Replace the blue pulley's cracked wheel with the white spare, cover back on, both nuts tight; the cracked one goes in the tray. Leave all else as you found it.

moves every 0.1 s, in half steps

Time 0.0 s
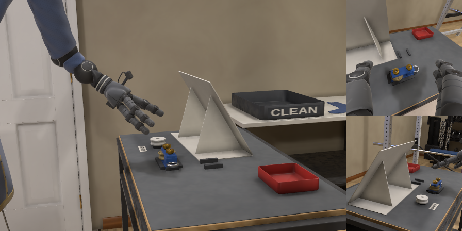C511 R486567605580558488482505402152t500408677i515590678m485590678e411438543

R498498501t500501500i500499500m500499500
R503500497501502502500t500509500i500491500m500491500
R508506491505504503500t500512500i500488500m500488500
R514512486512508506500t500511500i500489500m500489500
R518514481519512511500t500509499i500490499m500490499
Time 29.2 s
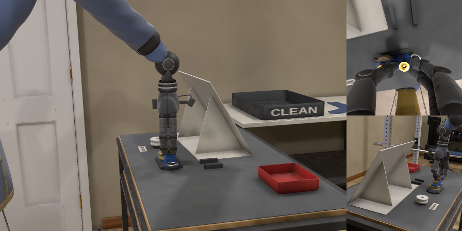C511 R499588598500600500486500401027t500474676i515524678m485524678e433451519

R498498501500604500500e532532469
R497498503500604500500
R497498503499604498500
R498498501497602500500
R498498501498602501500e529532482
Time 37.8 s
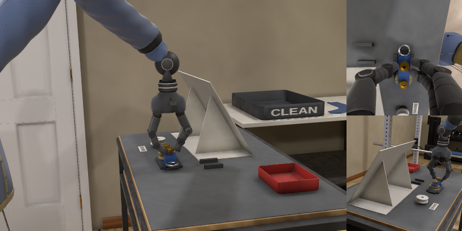C511 R499588597500600500400500495028t500474676i515525678m485524679e443463508

R497498503500602500500e526534484
R497498503500598500500
R497498503498598501500
R500498503498598501500e524532491
R500498503499596498500
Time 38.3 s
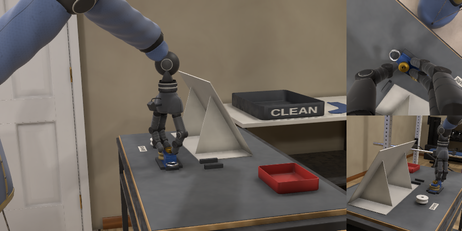C511 R499588597500600500438500578028t500474676i515525678m485524679e450472503

R497498503499596498500
R497498503500598500500e521530491
R498498501500598500500
R497498503497598500500
R497498503498598501500e519530495
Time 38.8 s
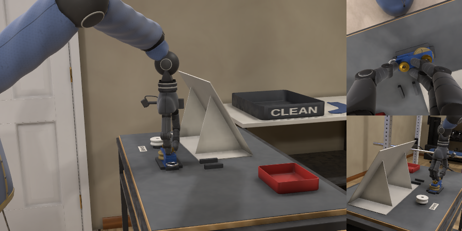C511 R499588597500600500525500597028t500474676i515525678m485524679e455479500

R498498504500598500500
R498498501499598498500e517528492
R498500501499588498500
R497498503500552500500
hold
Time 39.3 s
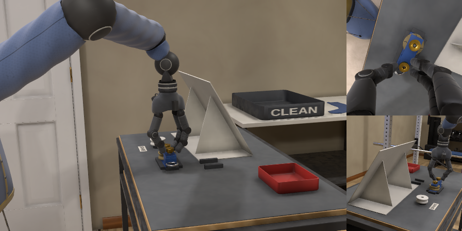C511 R499588597500600500586500551028t500474676i515525678m485524679e458485498

R498498501500502500500
hold
hold
R498496504t500505500i500494500m500494500e495490507
Re492482509
